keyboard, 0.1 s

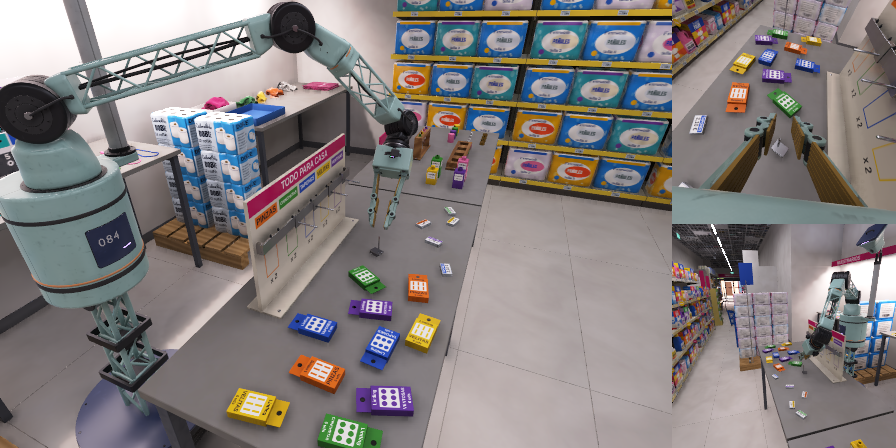R 132 590 1050, -24 71 -67, -95 -4 30, 32. Base. Camera 1574, -1 50 87, 100 1 0

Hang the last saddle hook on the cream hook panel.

-
